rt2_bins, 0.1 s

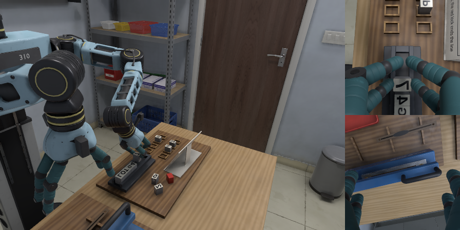R 590 -172 281, 0 0 -100, 21 98 0, 112, tips 19 -66 131, 19 66 131, -19 66 131, -19 -66 131. L 466 193 94, -2 51 -86, 100 4 0, 2, tips 19 12 128, 19 -7 126, -19 -19 130, -19 18 131. Base. Camera 915 -397 623, -42 78 -46, 87 49 5

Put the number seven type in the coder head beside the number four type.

0 128 128 128 128 128 128 0 128 128 128 128 128 128 128 128 128 128 128 128 128 126 125 128 128 128 251 128 128 128 128 128 128 128 128 128 128 128 128 128 128 128
